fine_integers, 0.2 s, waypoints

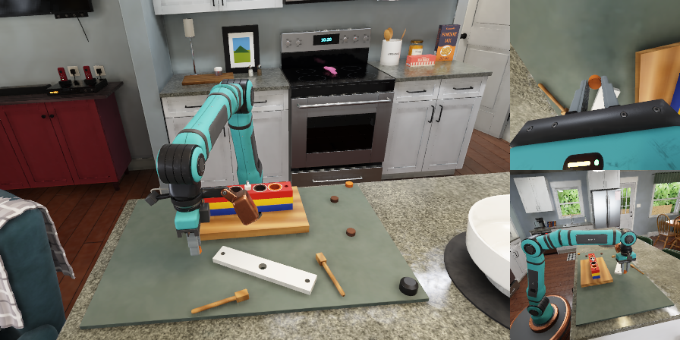R 800 70 76, 0 0 -100, -95 -31 0, 23. Base. Camera 1345 391 610, -84 -25 -48, -25 97 -5
80030,7031,7598,25397,-18456,82,2341,0,0,0

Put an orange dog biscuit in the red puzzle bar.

73748,6876,11129,25389,-18452,70,2277,-8,-13,0
